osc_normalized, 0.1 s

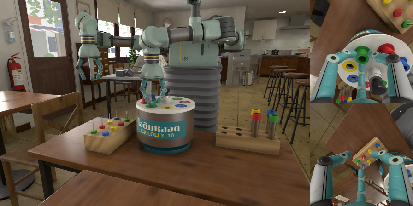R 440 -439 1008, 0 1 -100, -16 99 1, 56, tips 0 -36 147, 31 18 147, -31 18 147. L 515 -120 931, 0 0 -100, -45 -89 0, 31, tips 0 25 146, 20 -10 146, -20 -11 146. Base. Camera 1276 107 1129, -93 -26 -25, -27 96 -1

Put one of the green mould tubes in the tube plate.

[0.000, 0.000, 0.000, 0.000, 0.000, 0.000, 0.21, 0.000, 0.000, 0.000, 0.000, 0.000, 0.000, 0.000, 0.000, 0.000, -0.021, 0.072, 0.090, 0.000, 0.000, 0.000, 0.34, 0.000, 0.048, -0.001, 0.054, -0.033, -0.001, -0.053, -0.030, -0.001, 0.000, 0.000, 0.000]
